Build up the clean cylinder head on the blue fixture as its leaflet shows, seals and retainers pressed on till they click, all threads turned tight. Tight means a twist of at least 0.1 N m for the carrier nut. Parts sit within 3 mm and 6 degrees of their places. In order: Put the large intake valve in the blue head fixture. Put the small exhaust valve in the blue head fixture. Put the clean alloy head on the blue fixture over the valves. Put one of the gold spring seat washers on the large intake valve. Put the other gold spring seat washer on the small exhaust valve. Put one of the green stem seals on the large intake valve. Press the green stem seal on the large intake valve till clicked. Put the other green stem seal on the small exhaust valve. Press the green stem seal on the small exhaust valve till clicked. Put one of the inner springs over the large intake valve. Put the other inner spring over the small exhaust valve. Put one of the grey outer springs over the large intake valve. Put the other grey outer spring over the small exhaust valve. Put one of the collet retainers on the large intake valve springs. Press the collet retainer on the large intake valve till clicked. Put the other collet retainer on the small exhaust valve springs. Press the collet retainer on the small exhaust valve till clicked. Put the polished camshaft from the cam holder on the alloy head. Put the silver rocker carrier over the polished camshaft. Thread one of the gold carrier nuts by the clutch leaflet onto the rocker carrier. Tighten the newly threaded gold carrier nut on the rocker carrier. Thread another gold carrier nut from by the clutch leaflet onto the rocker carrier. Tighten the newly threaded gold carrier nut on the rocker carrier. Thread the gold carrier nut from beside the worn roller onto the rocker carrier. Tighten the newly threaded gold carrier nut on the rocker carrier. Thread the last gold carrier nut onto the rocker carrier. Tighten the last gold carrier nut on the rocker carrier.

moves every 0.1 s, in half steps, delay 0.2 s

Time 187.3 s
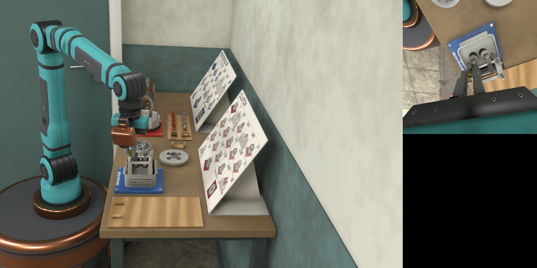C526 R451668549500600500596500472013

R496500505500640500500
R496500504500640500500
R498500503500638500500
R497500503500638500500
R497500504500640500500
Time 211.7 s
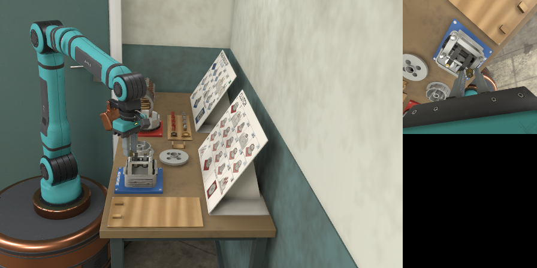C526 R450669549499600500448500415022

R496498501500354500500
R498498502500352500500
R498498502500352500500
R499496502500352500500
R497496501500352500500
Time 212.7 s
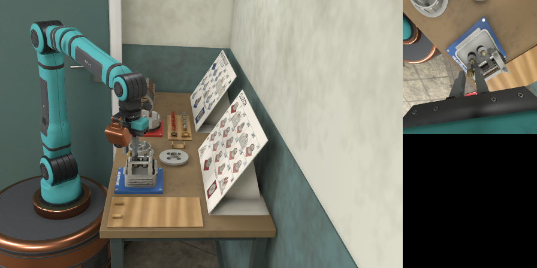C526 R450669549499600500599501488022

R498496502500350500500
R497496503500350500500
R496498502500352500500
R499498501501352499500
R498498501502352499500
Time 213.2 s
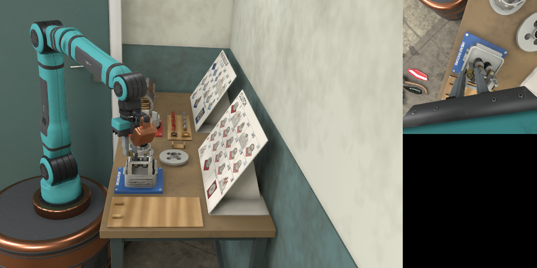C526 R450668549499600500560501580022

R498498501502352499500
R498498500500376500500
R498496502500422500500
R498496501500464500500
hold
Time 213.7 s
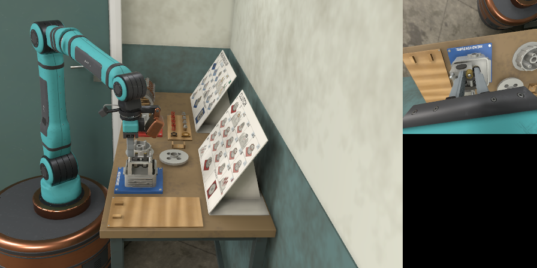C526 R450669549500600500466500594022

hold
hold
R497498501500500500478
hold
hold
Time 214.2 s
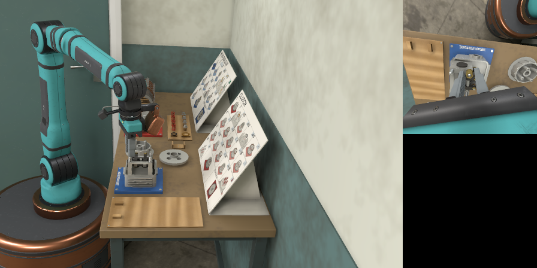C526 R450668549500600500458500591020

hold
R496498503500508500500
R496498503500546500500
R497498503500590500500
R497498503500626500500
R497498503500642500500
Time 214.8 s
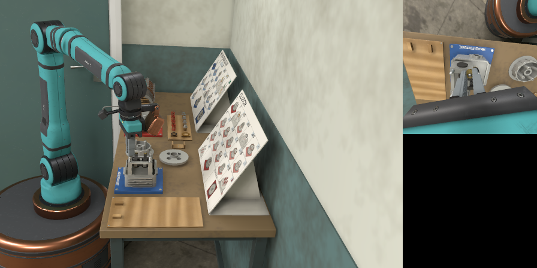C526 R451668549500600500469500595013

R496498504498646500500
R496498503498648500500
R497498503498648501500
R497498502498648501500
R497498503499648501500
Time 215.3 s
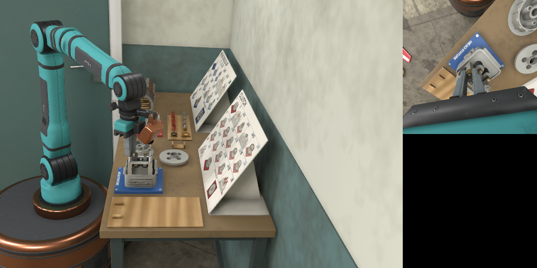C526 R451668549500600500561500579013

R496498502499648502500
R497498503499648502500
R496498501500646502500
R496498502500646502500
R494498501500648500500
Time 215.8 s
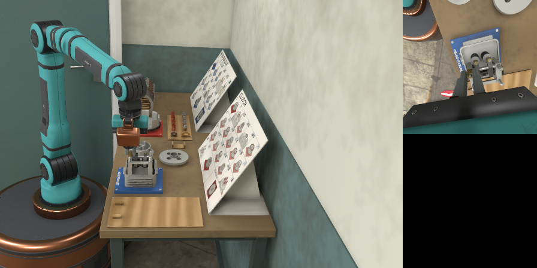C526 R451668549500600500599500488013

R495498502498648501500
R494498502498644501500
R495498503500630503500
R494498503502610501500
R495498502502588501500
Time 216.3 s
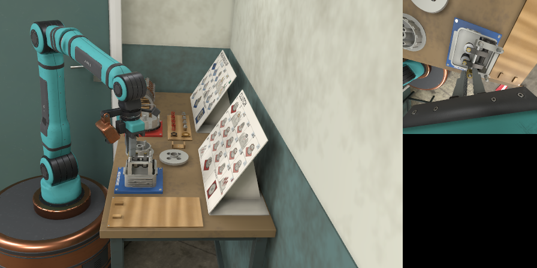C526 R451669549500600500542500409013

R493498503502570500500
R494498504500556502500
R494498504500542502500
R494498503500528502500
hold
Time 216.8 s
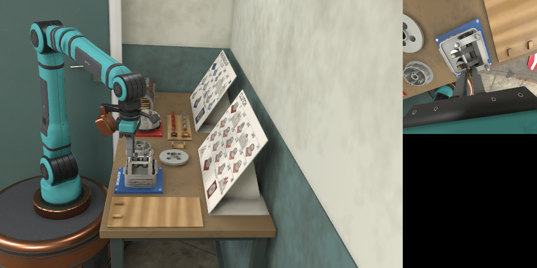C526 R451669549500600500487500401013

R494498503
hold
hold
R498498500500500500500
hold
hold
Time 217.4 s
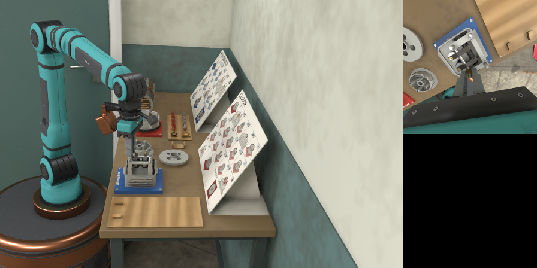C526 R451669549500600500479500402013

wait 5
R498498500500500500540
R498498500500500500540
R498498500500500500540
R498496502500500500522
hold
R498496498
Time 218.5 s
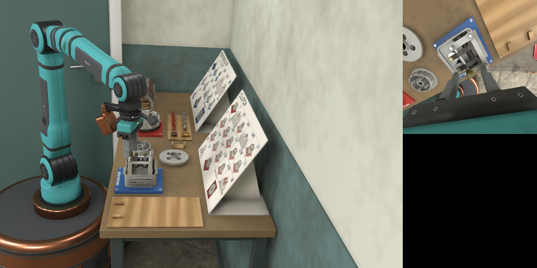C526 R451669549500600500479500402053

hold
hold
hold
hold
R497490495
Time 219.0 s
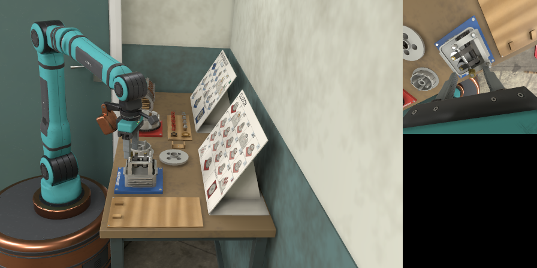C526 R451669550500600501479501402059

R498466498498502500500
R501440504498496500500
R511426514496472499500
R523436528496442499500
R532464543498416498500
R537482547498404500500
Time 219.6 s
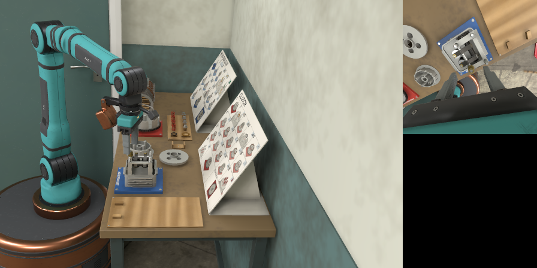C526 R452661551500600501485501401061

R541492551500398500500
R542494554500396500500
R543496556501396498500
R542498555501398498500
R543498554501398498500
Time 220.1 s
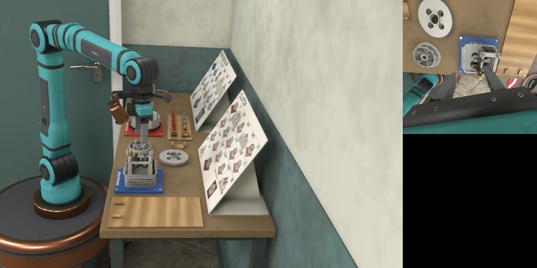C526 R460658560499600500551501414061

R543498554500398500500
R542496553500398500500
R541496555499398498500
R541496555501396497500
R542498556501396498500
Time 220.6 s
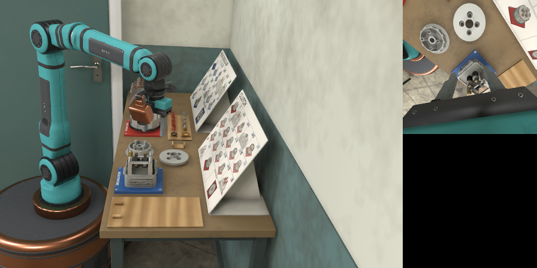C526 R469658571499600499595501470061

R543498554502396500500
R545498555500398500500
R544496554500398500500
R542496554501398498500
R541496554501398498500
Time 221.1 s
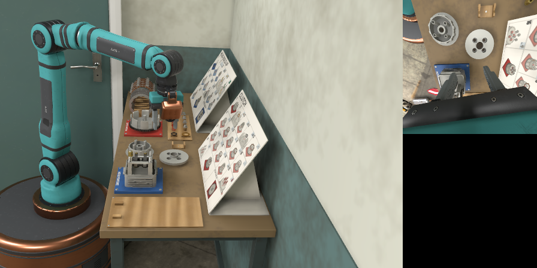C526 R478658582499600499591501541061

R542498554501398498500
R544498555501398499500
R543498555502398499500
R543498554502396499500
R543498555500396500500
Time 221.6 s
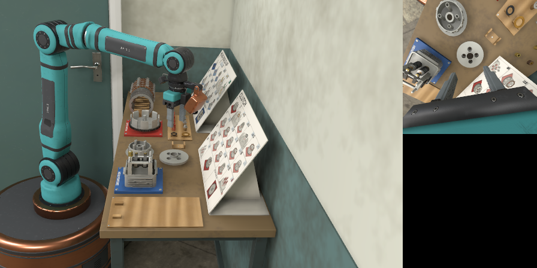C526 R488658593500600499541501591061

R542498555500396500500
R543498554500398500500
R543496554502398500500
R542496554502398500500
R543498554502398501500
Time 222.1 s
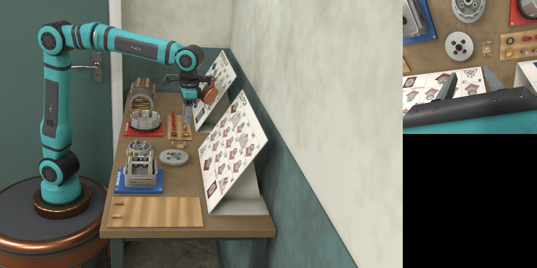C526 R497658604500600499469501595061

R542498555501398498500
R540500553501398498500
R538504550501398499500
R535510544500396500500
R532514542500398500500
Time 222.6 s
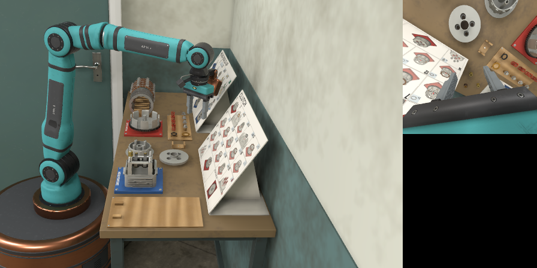C526 R506658614500600500414500551061

R529520539500402500500
R529532538500414500500
R527558535500442500500
R523584530500470500500
R514602523
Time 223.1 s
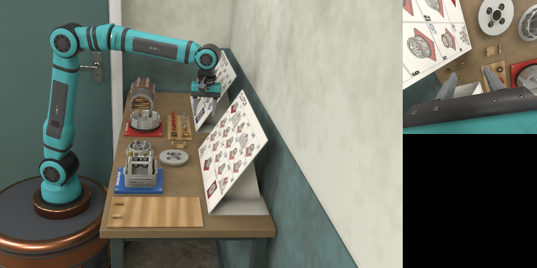C526 R513662622500600500401500485061

R507606514
R501592504
R500570502
R498540501
hold
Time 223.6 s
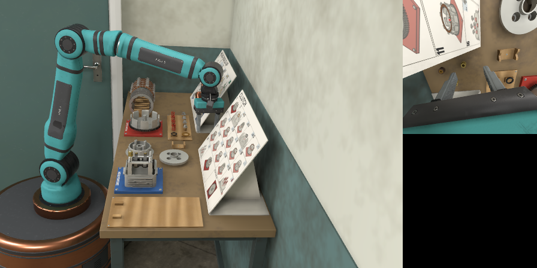C526 R516682626500600500403500477061

hold
hold
hold
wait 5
R500518500
R500538500500498500500
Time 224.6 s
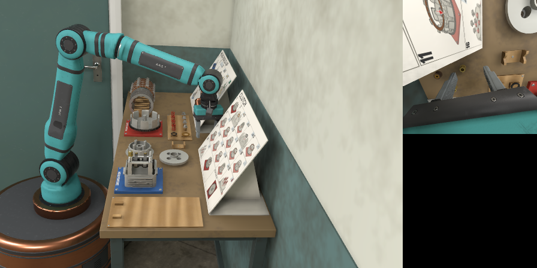C526 R515686626500600500403500477061

R500552500
R500548500
R498530501
R500512502500500498500
R498502501
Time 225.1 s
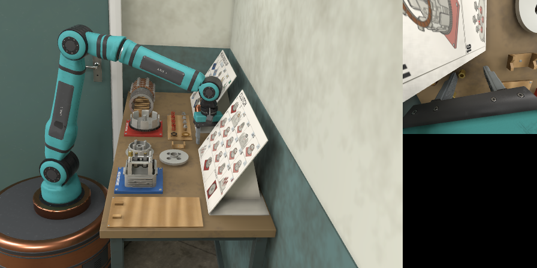C526 R516694626500600500403500476061

hold
hold
hold
R498496501500500500460
R498496501500500500460
R498496501500500500460
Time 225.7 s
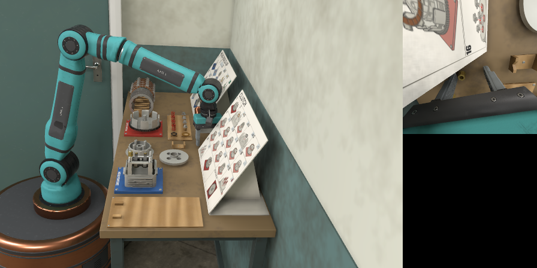C526 R516695626500600500403500476061

R498498501500500500465
hold
hold
R498494501
R498470501
R498438500
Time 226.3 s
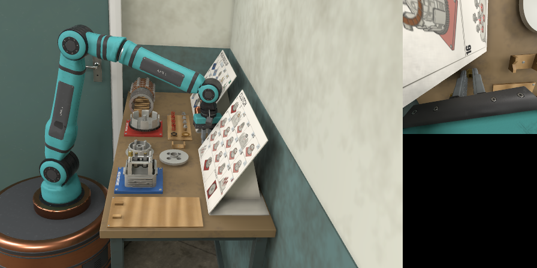C526 R516695626500600500403500476013

R498396500
R496366493
R482356473500498500500
R468364447500496500500
R447394415500490500500
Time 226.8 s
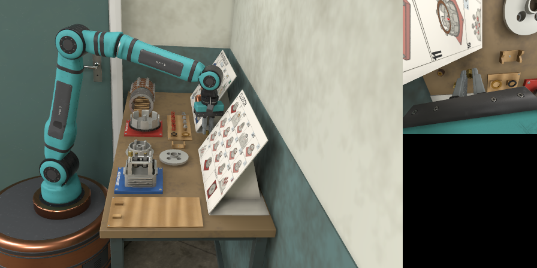C526 R515676624500600500403500476013

R434426388500486500500
R423456372499484502500
R420472362498484501500
R417480360497484501500
R415482359497484501500
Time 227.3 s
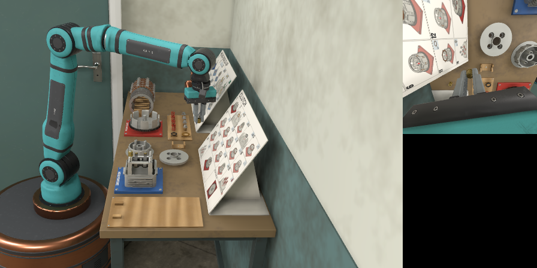C526 R503661603500600501405501468013

R415484360497484501500
R418486360497484501500
R417486358497484501500
R416486359497484501500
R417484358497484501500
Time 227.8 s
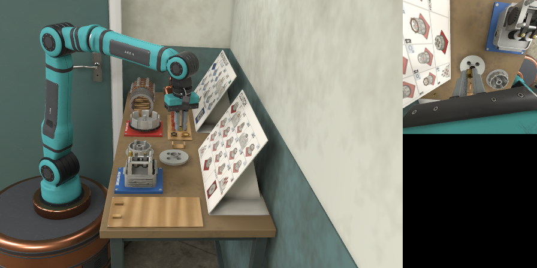C526 R487658574500600501410501457013

R418484360497484501500
R421488367498484499500
R429494382500486500500
R450510417499490502500
R470524453
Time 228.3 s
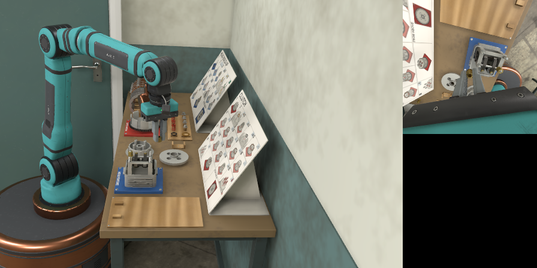C526 R471655547501600501415501447013

R488526482
R495516497
hold
hold
hold
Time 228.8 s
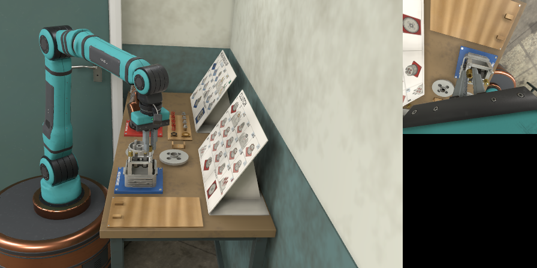C526 R467659541500600500416500445013

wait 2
R499512502
R501524503499500497500
R501536503
R501538503
R499534502
R499526502
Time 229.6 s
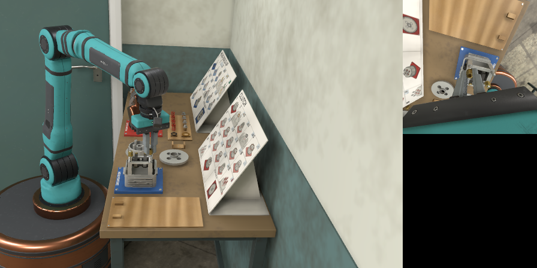C526 R468663541500600500416500445013

R499516502
hold
hold
hold
R498498503500542500500
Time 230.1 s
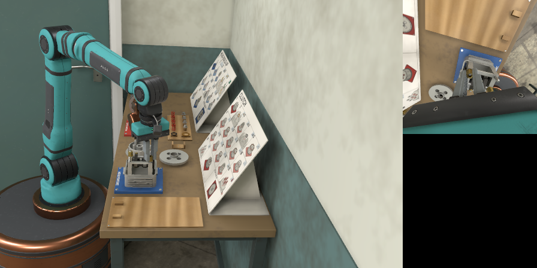C526 R468668541500600500416500445013

R498498503500586500500
R498498503500622500500
R497498503500636500500
R498498502500638498500
R498498502500640498500
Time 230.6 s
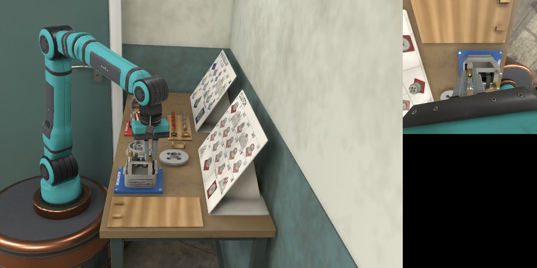C526 R468668541500600500401500487013

R496498503502640498500
R497498503502640499500
R497498502502640499500
R497498503501640499500
R498498503501640498500
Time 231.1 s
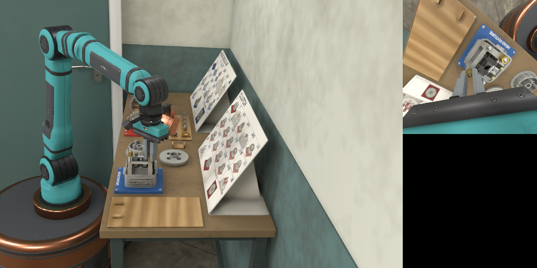C526 R468668541500600500434500575013

R497498503501640498500
R497498503500640500500
R496498504500640500500
R496498503500638500500
R497498503500638500500
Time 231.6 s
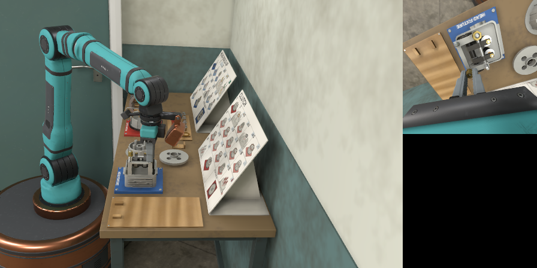C526 R468668541500600500525500597013

R496498505500640500500
R496498504501640499500
R496498505501640498500
R496498505501640498500
R497498503500640500500
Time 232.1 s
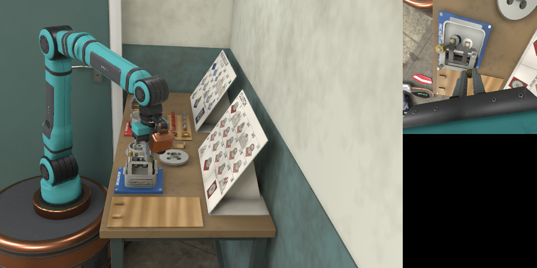C526 R468668540500600500594500534013

R498498504502640500500
R497498505502640500500
R498498505502640499500
R498498504502640499500
R498498504501638499500
